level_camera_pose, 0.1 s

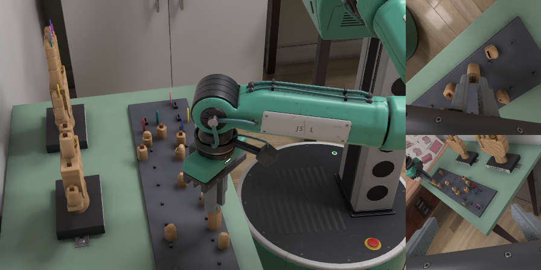R -66 526 1305, -24 55 -80, -80 36 49, 110. L 18 723 729, 0 100 0, -63 0 -77, 14. Base. Camera 787, 0 62 79, 100 0 0
R484631576476555420420536549110 L504681432500600500437500423014 B500500500

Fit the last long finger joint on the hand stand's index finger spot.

R484632576 L504683432500600500437500423014
